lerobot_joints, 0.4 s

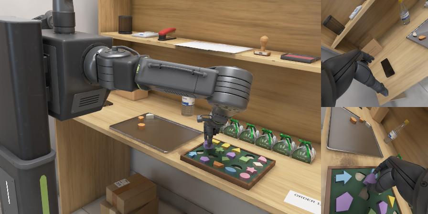R joints 94 77 -121 111 95 -28 -21, 452 -295 61, 0 0 -100, 69 73 0, 17, tips 13 18 105, 13 59 106, 5 37 55, -9 35 50, -18 34 45. L joints -57 71 83 131 84 -80 23, 360 413 282, 0 0 -100, -100 0 0, 81, tips 13 10 103, 18 -89 104, 3 -90 105, -11 -90 102, -24 -88 86. Torso joints 667. Base. Camera -454 -818 552, 72 61 -33, 66 -75 5
{"right_j1.pos": 94.2, "right_j2.pos": 76.7, "right_j3.pos": -121.3, "right_j4.pos": 110.6, "right_j5.pos": 94.9, "right_j6.pos": -28.4, "right_j7.pos": -21.3, "right_grip.pos": 21, "right_thumb_x.pos": 13.0, "right_thumb_y.pos": 18.1, "right_thumb_z.pos": 104.6, "right_index_x.pos": 13.1, "right_index_y.pos": 58.6, "right_index_z.pos": 105.6, "right_middle_x.pos": 5.1, "right_middle_y.pos": 36.7, "right_middle_z.pos": 55.4, "right_ring_x.pos": -8.7, "right_ring_y.pos": 34.8, "right_ring_z.pos": 49.6, "right_little_x.pos": -18.3, "right_little_y.pos": 34.3, "right_little_z.pos": 44.6, "left_j1.pos": -57.5, "left_j2.pos": 71.0, "left_j3.pos": 82.6, "left_j4.pos": 131.2, "left_j5.pos": 83.5, "left_j6.pos": -80.3, "left_j7.pos": 22.7, "left_grip.pos": 100, "left_thumb_x.pos": 12.7, "left_thumb_y.pos": 10.4, "left_thumb_z.pos": 103.3, "left_index_x.pos": 17.7, "left_index_y.pos": -89.0, "left_index_z.pos": 104.3, "left_middle_x.pos": 3.4, "left_middle_y.pos": -89.5, "left_middle_z.pos": 105.2, "left_ring_x.pos": -10.5, "left_ring_y.pos": -90.1, "left_ring_z.pos": 102.1, "left_little_x.pos": -23.6, "left_little_y.pos": -87.9, "left_little_z.pos": 85.7, "t1.pos": 666.7, "forward.pos": 0.0, "left.pos": 0.0, "turn_left.pos": 0.0}

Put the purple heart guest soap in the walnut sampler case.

{"right_j1.pos": 91.9, "right_j2.pos": 79.1, "right_j3.pos": -120.1, "right_j4.pos": 107.0, "right_j5.pos": 104.1, "right_j6.pos": -29.3, "right_j7.pos": -34.7, "right_grip.pos": 2, "right_thumb_x.pos": 13.7, "right_thumb_y.pos": 25.4, "right_thumb_z.pos": 103.4, "right_index_x.pos": 13.8, "right_index_y.pos": 51.4, "right_index_z.pos": 104.3, "right_middle_x.pos": 5.1, "right_middle_y.pos": 36.7, "right_middle_z.pos": 55.3, "right_ring_x.pos": -8.8, "right_ring_y.pos": 35.0, "right_ring_z.pos": 49.5, "right_little_x.pos": -18.0, "right_little_y.pos": 33.8, "right_little_z.pos": 44.8, "left_j1.pos": -57.5, "left_j2.pos": 71.1, "left_j3.pos": 82.6, "left_j4.pos": 131.1, "left_j5.pos": 83.4, "left_j6.pos": -80.3, "left_j7.pos": 22.7, "left_grip.pos": 100, "left_thumb_x.pos": 12.7, "left_thumb_y.pos": 10.4, "left_thumb_z.pos": 103.3, "left_index_x.pos": 17.7, "left_index_y.pos": -89.0, "left_index_z.pos": 104.3, "left_middle_x.pos": 3.4, "left_middle_y.pos": -89.5, "left_middle_z.pos": 105.2, "left_ring_x.pos": -10.5, "left_ring_y.pos": -90.1, "left_ring_z.pos": 102.1, "left_little_x.pos": -23.6, "left_little_y.pos": -87.9, "left_little_z.pos": 85.7, "t1.pos": 666.7, "forward.pos": -0.1, "left.pos": -0.1, "turn_left.pos": 0.0}
